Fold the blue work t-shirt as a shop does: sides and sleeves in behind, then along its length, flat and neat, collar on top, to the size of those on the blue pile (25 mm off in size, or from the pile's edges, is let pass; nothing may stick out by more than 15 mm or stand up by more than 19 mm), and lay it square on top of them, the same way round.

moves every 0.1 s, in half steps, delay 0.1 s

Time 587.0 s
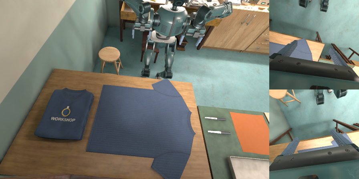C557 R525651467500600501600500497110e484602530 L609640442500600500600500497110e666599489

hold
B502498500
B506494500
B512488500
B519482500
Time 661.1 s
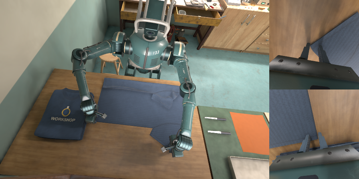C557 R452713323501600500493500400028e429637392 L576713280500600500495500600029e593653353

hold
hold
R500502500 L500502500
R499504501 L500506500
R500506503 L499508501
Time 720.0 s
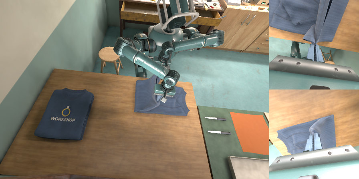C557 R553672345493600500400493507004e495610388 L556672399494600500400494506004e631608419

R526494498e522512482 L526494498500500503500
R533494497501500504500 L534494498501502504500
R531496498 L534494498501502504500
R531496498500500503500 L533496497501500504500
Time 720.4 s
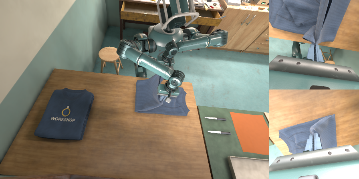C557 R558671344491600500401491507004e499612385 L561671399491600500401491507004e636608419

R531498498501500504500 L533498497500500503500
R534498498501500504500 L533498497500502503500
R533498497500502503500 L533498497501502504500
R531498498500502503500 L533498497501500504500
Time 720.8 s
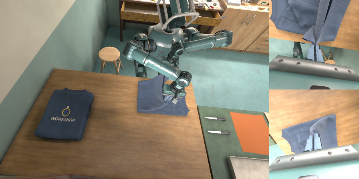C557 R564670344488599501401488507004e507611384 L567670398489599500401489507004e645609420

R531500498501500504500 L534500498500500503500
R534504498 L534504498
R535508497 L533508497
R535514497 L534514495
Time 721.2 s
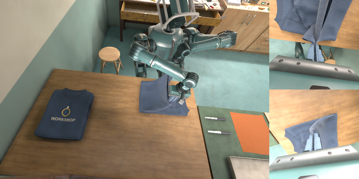C557 R572671343486599502401486507004e515611382 L576671398486599501401486507004e653611422

R534520498 L535520497
R535526497 L535524497
R535530497 L535528497
R535532497 L535532497
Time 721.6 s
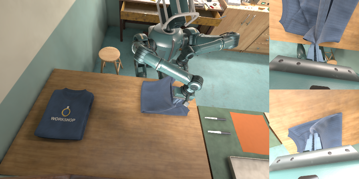C557 R580675343486599502401486507004e522614380 L583675397487599501401486507004e659613423

R535532497 L535532497
R533532497 L533532497
R530532497 L530530497
R528532498 L528532498
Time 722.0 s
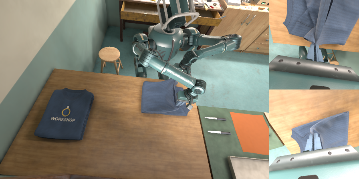C557 R587683342486599502401486507004e529618379 L591682396487599501401487508004e666617424

R528530498 L528530498
R528532498 L528532498
R527534497 L527532497
R526534498 L526532498
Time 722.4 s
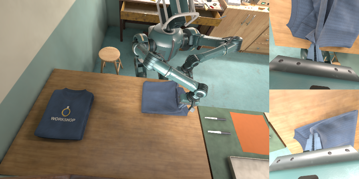C557 R593689342486599502401486507004e536623378 L596688396487599501401487508004e671621425

R524532499 L526532498
R523530498 L523530498
R520528498 L520528498
R517524498 L516526499e510508505
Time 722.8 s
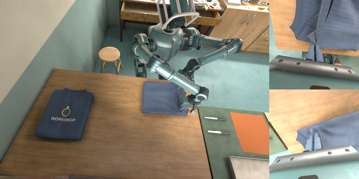C557 R598697341486599501401486507004e541628377 L602696395487599501401487508004e675625426

R516522499 L516522499e510506505
R514520500 L514520498e508508503
R513520499 L513520499e507510502
R511520498 L511518500e508510503
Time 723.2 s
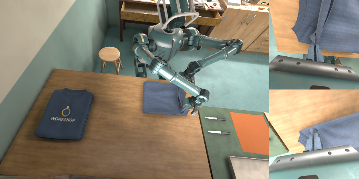C557 R602701341486599501401486507004e545631377 L605701395487599501401487508004e677627427

R510516499 L510516499e511510503
R508516500 L510516499e507508502
R507514499 L507514499e507506502
R504508499 L503508500e503504500
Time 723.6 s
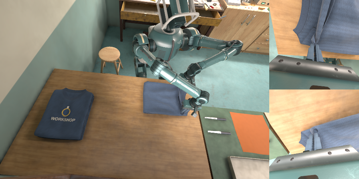C557 R604705341486599501401486507004e548634377 L608705395487599501401487508004e678629427

Le500500500
L500500500
hold
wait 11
R504504499 L504504499
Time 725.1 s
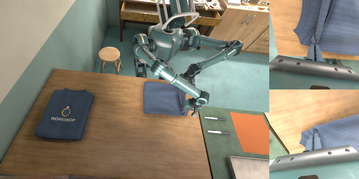C557 R604706341486599501401486507004e548635377 L608705395487599501401487508004e679629427

R510506499 L510506499500500503500
R511508500 L513508499
R510508499 L511508500
R510508499 L510508499
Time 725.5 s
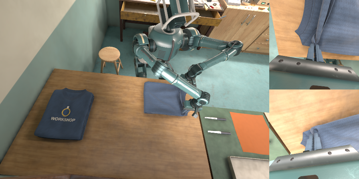C557 R606707340486599501401486507004e550637378 L610707395485599501401485507004e680630428

R510508499 L510508499
R511508500 L511508498
R510508499500500500511 L513506499500500500511
R511504500 L513504499
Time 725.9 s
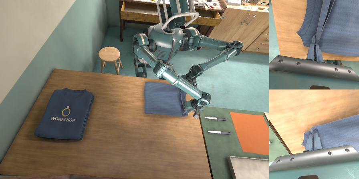C557 R608708340486599501401486507004e553639378 L612708394486599501401485508004e682632429

R513502499500500500518 L511504500500500500518
R513500499 L513502499
R511500500500500500512 L513500499500500500512
R511500500 L511498498
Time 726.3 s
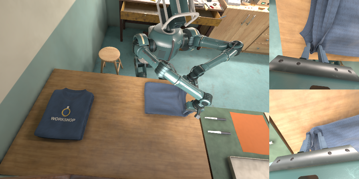C557 R611709340486599501401486507030e556641379 L615709394485599501401485507030e684632430

R510496499 L510496499
R508490500 L509488497
R506482503 L504482496
R504480504 L503480492
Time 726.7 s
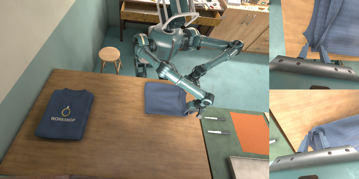C557 R613708340486599501401486507036e559642381 L617707394485599501401485508036e685632432

R504482507 L502482490
R503486509 L502486490
R500490506 L502492493
R500496503
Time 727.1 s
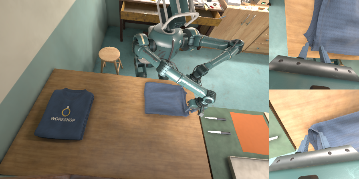C557 R613704342486599501401486507036e558639381 L617704392485599501401485507036e685631432

hold
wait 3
R501502499499500501520 L496502501501500501520
R501504499500500503500 L494504503
R501508499 L494504505500500503500
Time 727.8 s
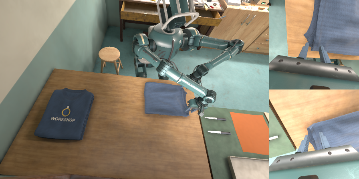C557 R614704342486599501401486507038e559639381 L617704392485599501401485507036e685631432

R501508499500500503500 L494506505
R503508500500500503500 L497508503500500503500
R501510501500500503500 L499510501
R500512500500502503500 L499510501
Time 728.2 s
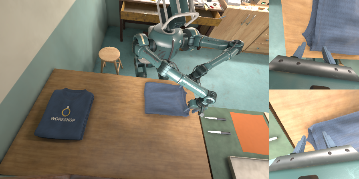C557 R614705342484599501402484507056e561641382 L616705392483599501402483508056e685632432

R500512500 L499510501
R500514500 L500512500
R499516499 L500516500
R499518499 L500518500
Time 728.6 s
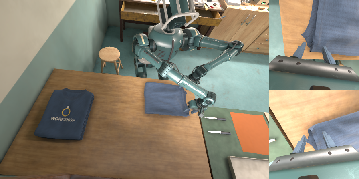C557 R614708342483598501402483508056e562643382 L616707393483599501402483508056e685633432

R500516500 L500516500e496500496
L500510500
R500502500
hold
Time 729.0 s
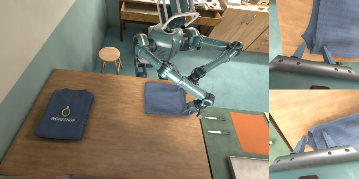C557 R614711342483598501402483508056e562645382 L616711393483599501402483507056e685634431

hold
hold
R503500500500500500504 L500500500501500501504
R506504500500498500500 L504502502
R506508500 L506506503
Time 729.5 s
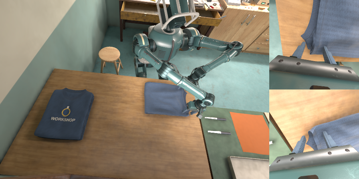C557 R614711341483598501402483508060e562645382 L616711393482598502402482507060e685634431

R503510500 L504508504
R499512499 L501510501
R497510500 L500508500
R497508500 L499506499
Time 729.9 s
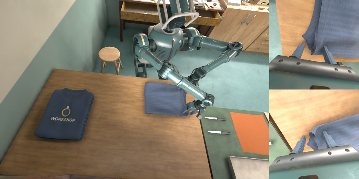C557 R615713341483598501402483507060e563647383 L617713393482598502402482507060e685635431

hold
L500504500
hold
L500504500
hold
L500506500
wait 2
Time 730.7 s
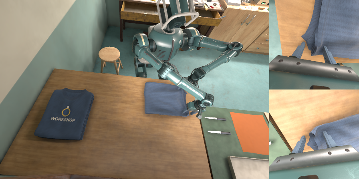C557 R615713341484599501402484507060e563646382 L616713393483598502402483507060e685635431

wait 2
R497506500501500501496 L500506500501500501494
L497506500
R494508500501500504495 L494504500499500501494
R492508500 L492504500
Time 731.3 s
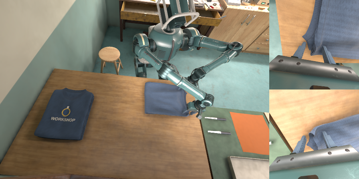C557 R615713341484599501402484507056e563646382 L617713393483599502402483507055e685635431

R490506501500500503495 L494504500501500501497
R489506500 L493504501
R492506500500500503492 L493504501500500500494
R492506500 L493504501
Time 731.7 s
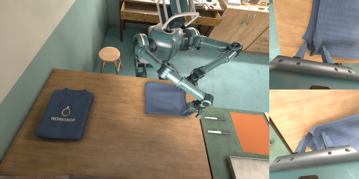C557 R614714342483599501402483507044e562646382 L615713393482598501402482507043e685635431

R492506500500500503497 L494504500501500501497
R492506500 L494506500
R492506500501500504495 L496506501500500503495
R492508500 L496504501500502503500
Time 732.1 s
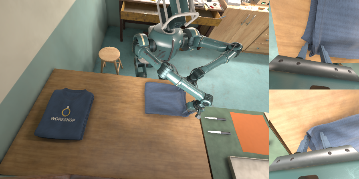C557 R612714342482598501402481507035e561645381 L614713393481598501402481507035e684635430

R494508500500500503497 L496504501501500501497
R494508500501500504500 L496506501501500501500
R494506500 L497506500501500501500
hold
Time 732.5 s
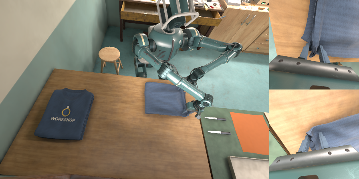C557 R612714342479598502402479507032e562646382 L613713393479598501402479507032e685636430

hold
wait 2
R497508500501500501496 L499506501501500501497
R494508500500500503500 L496504501503502503505
R494506500500500506493 L496504501503502506492
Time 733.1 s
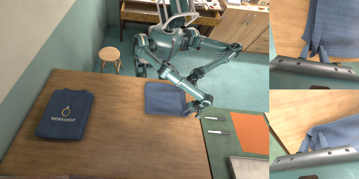C557 R611714342479598502402479507029e562646382 L613713393478598501403478507030e685636430

R493506498500500508500 L496506501503500509496
R496508501500500508500 L497506500503500509500
R494506500501500507497 L496504501503500509496
R494508500501500507492 L494504500501500507490
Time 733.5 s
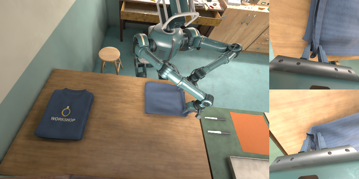C557 R610714342474597502404474507023e564647383 L612713393473596502404473507024e687638431

R494508500 L496504501501500507500
R496508501501500504497 L497506500
R494506500 L496506501503500503500
R496506498501500501493 L496504501501502501493
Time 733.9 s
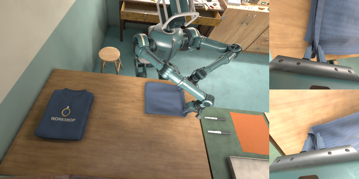C557 R609713342470596502405470507016e566649384 L611713393468595503406468507017e688640433

R496506498 L496504501
R496508501500500500494 L496506501500500500493
R497506500500500500494 L496506501501500499493
R499508499500500500495 L499506501501500499495
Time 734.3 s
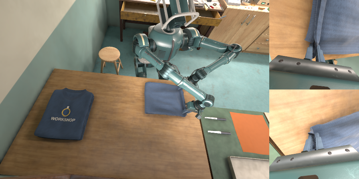C557 R609713342470595502405470507011e565648384 L611712393467594502406467508011e688640432

R499508499500500500495 L500506500503500500495
R500508500500500500495 L501506501503500500495
hold
hold
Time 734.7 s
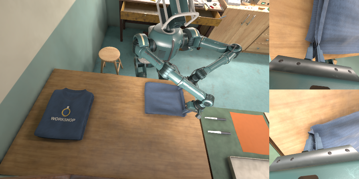C557 R608713342469595502405469507009e565648384 L610712393467594503406467507010e688640432

hold
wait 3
R499504499500502497500 L500500500500500497500
R499496499 L499494501500500494500
R499490499502500496500 L499490501499500493500
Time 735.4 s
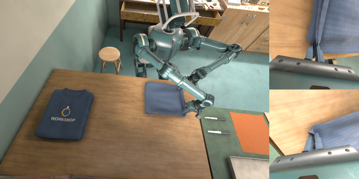C557 R608712342470595502405470508009e565647384 L610711394468595503406468507009e688640432

R497486500e485492490 L497484500500500494500
R497482500 L496480498
R494478500 L494478500
R493474501 L493474501
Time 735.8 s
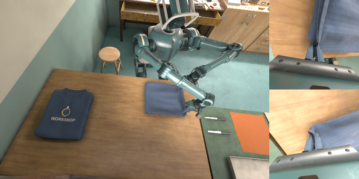C557 R608709342471596503404471507008e562645382 L610708394471596503405471507009e686637432

R492472500 L490472501
R489470500 L489470500
R486468500 L487470501
R484466501 L484466501
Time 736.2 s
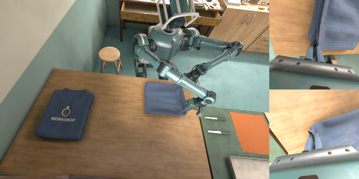C557 R606702342471596503404471507007e559641381 L607701394471596503405471507009e685634431

R484464501 L483464502
R482462501 L483462502
R482462501 L482464501
R489476500 L489478500
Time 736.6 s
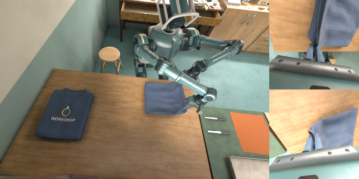C557 R602694342472596503404471507007e554635380 L604693394471596503405471507009e683630431

R497492500
L500500500
hold
hold
hold
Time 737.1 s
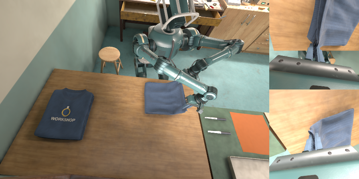C557 R601692342472596503404471507007e553633380 L603691394471596503405471507009e682629431

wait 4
R493484501500500497500 L496486501500500497500
R487470501499500496500 L489472502499500496500
R484462501497500494500 L484466501499500493500
R486464502500500494500 L486468502499500493500e479470495
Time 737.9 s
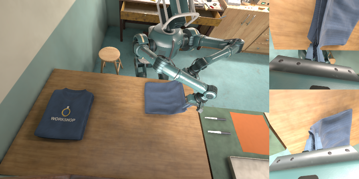C557 R599689342473596502404473507007e550630379 L602689394473596502404473507009e681627430

R484464501500500494500 L486468502500500494500e479468498
R484466501500500494500 L486468502500500494500e480474497
R484466501500500494500 L484468501500500494500
R484466501500500494500 L486468500500500494500
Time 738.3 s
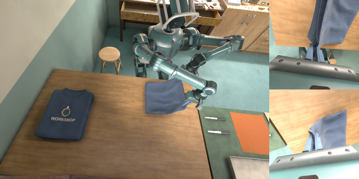C557 R596682343477597502403477507007e544625379 L598681395478597502403477508009e676621429

R484466501499500496500 L484470501499500496500
R484468501499500496500 L486470502497500494500
R483468502499502493500 L486470502499500493500
R483470502499500493500 L484470501500500494500
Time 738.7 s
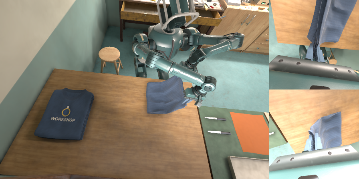C557 R593674343481598501402481507007e538620379 L595675395482598501402482508009e671616428

R482468501500500494500 L483472502500500494500
R484470501500500494500 L484472501499500493500
R483470502500500494500 L483472502499500493500
R482472501499500493500 L483472502500500494500
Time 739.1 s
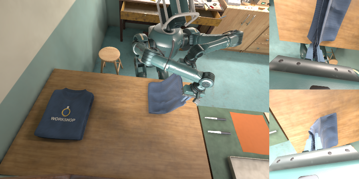C557 R590668343486599501401486508007e531616380 L592669395486599501401486508009e666612428

R482470501499500493500 L484472501500498494500
R482472501500500494500 L483474502500498492500
R482472501502500493500 L483474502500500492500
R482472501500500492500 L482474501499502493500
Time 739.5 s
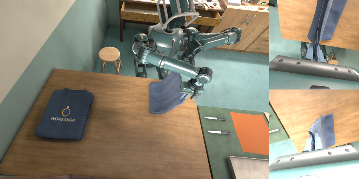C557 R586662344491600500401491508007e525614381 L589663395491600500401491507009e660608427

R480472502499500493500 L483474502499500493500
R480474502500500494500 L483474502499500493500
R480474502500500494500 L482476501500500494500
R482476501499500493500 L484478501500500494500
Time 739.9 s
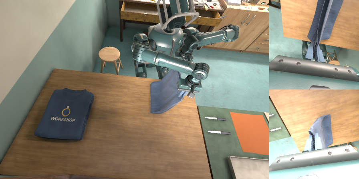C557 R581655344497600500400497508007e519612382 L584656396497600500400497508009e653604427

R489484500 L490486501
hold
hold
hold
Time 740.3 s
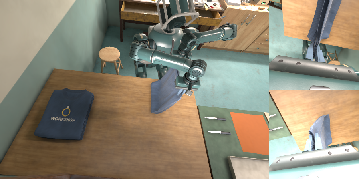C557 R578652344500600500400500508007e515611383 L582653396500600500400500508009e650603427

hold
R500496500 L500496500
R500488500e500486503 L500488500e496482504
R500474500e499470501 L500474500e496468504
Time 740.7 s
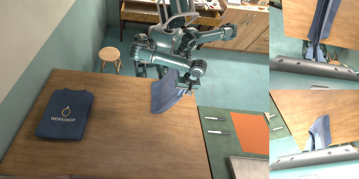C557 R579652344500600500400500508007e515611383 L582653396500600500400500508009e650603427

R499460501e500460500 L499462501e497460500
R500452500e501456501 L500452500e497458500
R500450500e501456501 L500448500e499456501
R500452500e501456501 L501450501e499456501
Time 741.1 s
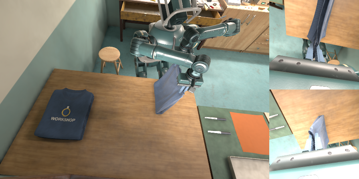C557 R578645344500600500400500508007e516603383 L582647396500600500400500508009e649595428

R500456500e500458500 L501456501e497458500
R500458500e500460500 L500460500e497460500
R500464500e499462499 L500464500e499462499
R500460500e500460500 L500460500e499460499
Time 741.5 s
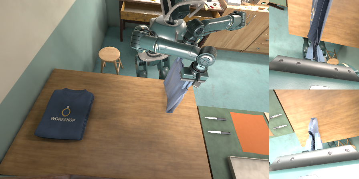C557 R578634344500600500400500508007e516594383 L582635396500600500400500508009e649585428

R500460500e500460500 L500460500e499460499
R500458500e500460500 L500460500e497458500
R500462500e500460500 L499462501e499460499
R500462500e500460500 L499462501e499460499
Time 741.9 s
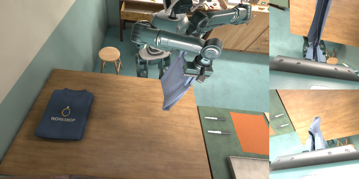C557 R578626344500600500400500508007e516585383 L582627396500600500400500508009e649576428

R500464500e499462499 L500464500e499460499
R500470500e497464497 L501472501e500462497
R500484500e497476497 L501486501e500476497
hold
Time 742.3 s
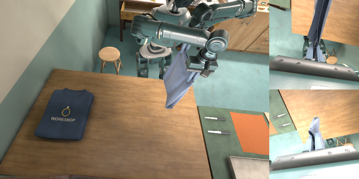C557 R578617344500600500400500508007e515577383 L582619396500600500400500508009e649568428

hold
hold
L500496500
hold
